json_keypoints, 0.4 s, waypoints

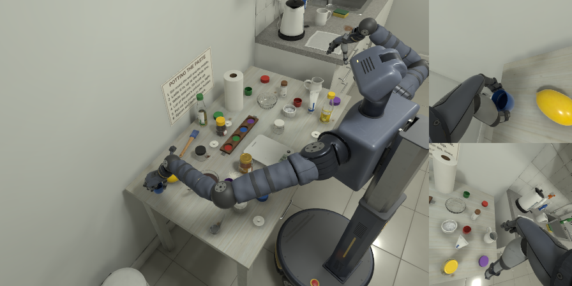R 440 -440 1107, 0 0 -100, 98 -21 0, 96, tips 15 -12 123, 21 106 124, 4 106 125, -13 107 122, -28 104 102. L 608 597 823, 0 0 -100, -69 -72 0, 43, tips 15 -19 124, 24 -76 125, 6 -76 125, -10 -41 58, -21 -40 53. Base. Camera -219 845 1957, 55 -40 -73, -64 -76 -7
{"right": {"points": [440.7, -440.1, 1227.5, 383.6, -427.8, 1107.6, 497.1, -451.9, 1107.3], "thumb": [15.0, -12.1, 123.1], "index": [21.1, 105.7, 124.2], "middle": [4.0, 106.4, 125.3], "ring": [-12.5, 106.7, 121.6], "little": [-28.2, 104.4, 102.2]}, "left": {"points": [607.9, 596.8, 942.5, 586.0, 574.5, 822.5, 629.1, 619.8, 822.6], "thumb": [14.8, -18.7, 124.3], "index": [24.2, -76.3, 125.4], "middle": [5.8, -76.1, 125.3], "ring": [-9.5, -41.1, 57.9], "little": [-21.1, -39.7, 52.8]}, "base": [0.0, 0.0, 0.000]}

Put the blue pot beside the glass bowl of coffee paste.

{"right": {"points": [437.9, -441.2, 1227.8, 382.9, -428.5, 1107.1, 496.3, -452.9, 1108.6], "thumb": [14.9, -12.0, 123.1], "index": [21.1, 105.6, 124.3], "ring": [-12.6, 106.7, 121.6], "little": [-28.2, 104.3, 102.2]}, "left": {"points": [543.0, 548.3, 997.2, 527.6, 529.6, 877.3, 556.6, 566.7, 877.1], "thumb": [16.2, -30.6, 122.2], "index": [23.4, -68.2, 124.4], "middle": [5.7, -70.2, 123.4], "ring": [-9.6, -41.4, 57.4], "little": [-21.0, -40.5, 51.5]}, "base": [0.0, 0.0, -0.001]}
